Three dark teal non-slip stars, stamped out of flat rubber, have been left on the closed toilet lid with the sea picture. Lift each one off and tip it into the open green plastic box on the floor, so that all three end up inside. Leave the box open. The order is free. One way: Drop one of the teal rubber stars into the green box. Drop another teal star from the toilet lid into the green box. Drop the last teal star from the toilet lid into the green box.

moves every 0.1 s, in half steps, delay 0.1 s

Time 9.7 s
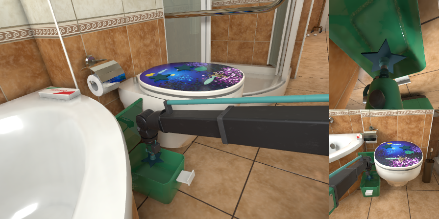C528 R475646411500600500569500573000e495589396

R488602512
R493596507
R497590504
R500572502
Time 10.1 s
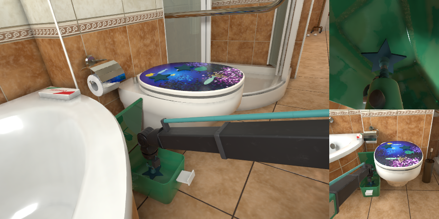C528 R473668413500600500569500573000e492608399

R500558502
R500536500
R500524500500500500530
R500508500
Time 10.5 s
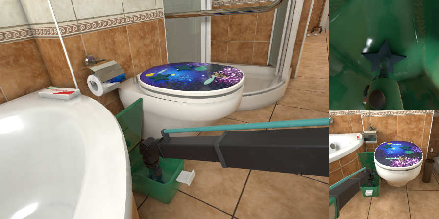C528 R473679414500600500569500573000e491620399

hold
R500500500
hold
hold
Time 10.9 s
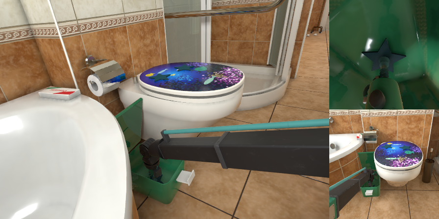C528 R473680414500600500569500573040e491621399

hold
hold
R500482500
R500462500
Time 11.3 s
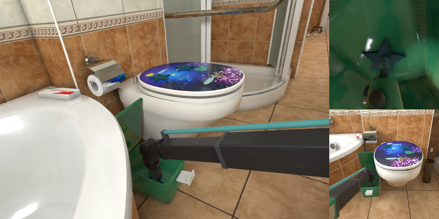C528 R473679414500600500569500573040e491621399

R500432498
R503410496
R507396493
R509392491
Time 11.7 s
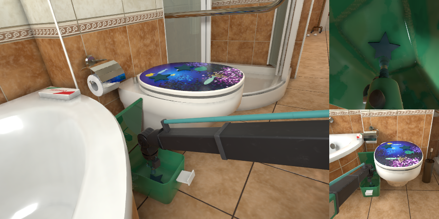C528 R474663413500600500569500573040e492609399

R510392487
R512394486
R515394482
R515396480
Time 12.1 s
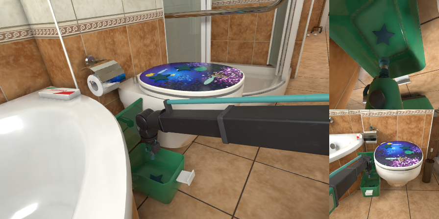C528 R476640410500600500569500573040e495588396

R513396484
R510392487
R505390493
R502392498
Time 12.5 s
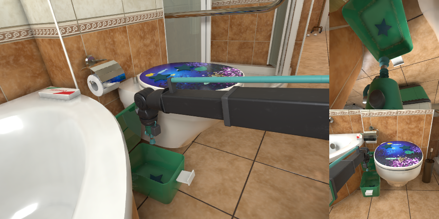C528 R479617407500600500569500573040e498567392

R500390500
R500388500
R500390500
R500390500
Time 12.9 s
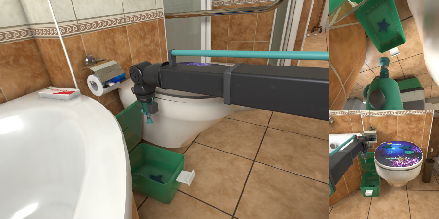C528 R479593407500600500569500573040e499547392

R502392502
R503392509
R506398527
R512408551
